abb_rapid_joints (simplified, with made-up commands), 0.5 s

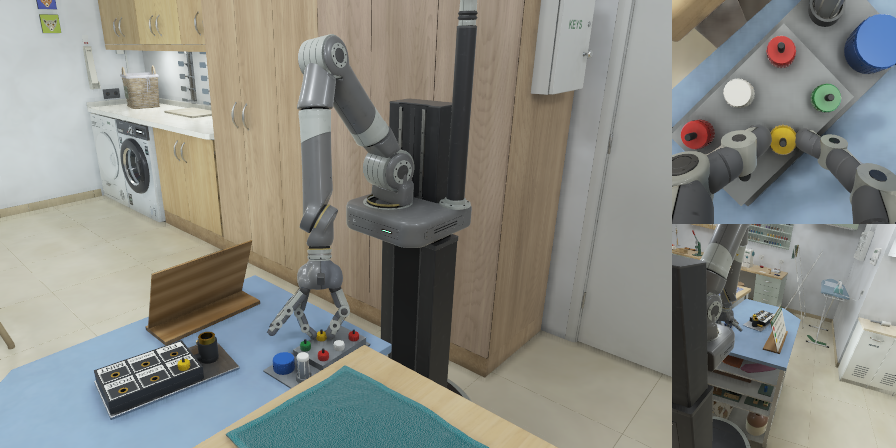R joints 8 31 20 140 -30 -6 83, 452 132 46, 23 25 -94, 74 -68 0, 20, tips 0 -24 176, 30 118 163, 0 20 178, -30 121 161. Torso joints 780. Base. Camera 1181 979 737, -64 -69 -34, -73 68 -1
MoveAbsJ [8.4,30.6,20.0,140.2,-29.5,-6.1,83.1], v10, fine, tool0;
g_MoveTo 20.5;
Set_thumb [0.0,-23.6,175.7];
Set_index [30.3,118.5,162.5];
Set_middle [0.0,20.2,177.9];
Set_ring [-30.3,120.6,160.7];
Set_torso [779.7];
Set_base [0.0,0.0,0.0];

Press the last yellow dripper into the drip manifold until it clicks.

MoveAbsJ [27.1,26.7,38.4,138.1,-33.7,7.0,78.3], v150, fine, tool0;
g_MoveTo 5.5;
Set_thumb [0.0,-13.9,172.0];
Set_index [30.3,105.9,171.3];
Set_middle [0.0,5.2,172.5];
Set_ring [-30.3,105.8,170.8];
Set_base [0.1,0.0,0.0];
